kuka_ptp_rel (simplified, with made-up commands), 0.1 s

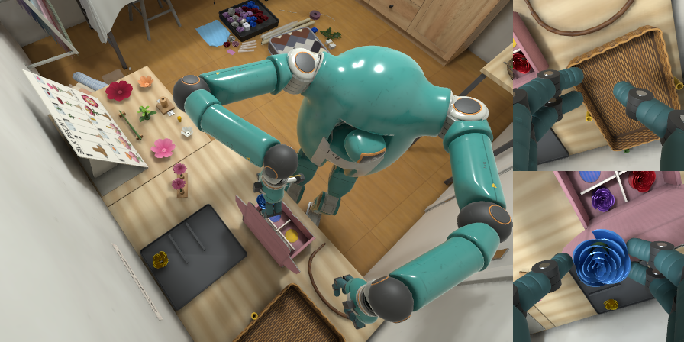R joints 89 69 -58 117 102 -101 33, 389 -205 287, 1 -5 -100, 81 59 -2, 45, tips 0 -31 145, 12 31 146, -12 31 147. L joints 104 31 -73 55 97 -97 -100, 569 64 278, -1 0 -100, 83 55 -1, 26, tips 0 22 146, 12 -21 147, -12 -21 147. Torso joints 484. Base. Camera 674 -187 1050, -43 -8 -90, -32 94 7

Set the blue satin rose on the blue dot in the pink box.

R: PTP_REL {A1 -1.49, A2 -1.28, A3 -1.20, A4 2.88, A5 -1.79, A6 1.47, A7 4.22}
R: GRIP(41.8)
L: PTP_REL {A1 0.01, A2 0.04, A3 0.01, A4 0.07, A5 0.01, A6 0.00, A7 0.04}
L: GRIP(26.0)
